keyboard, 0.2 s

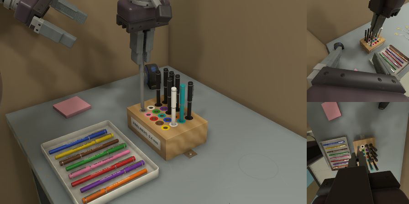R -32 259 649, -10 99 14, 83 0 56, 11. L -183 219 724, 83 56 5, -9 22 -97, 94. Camera 1304, -1 50 87, 100 2 0

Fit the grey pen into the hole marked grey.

R> f2 s1 x11
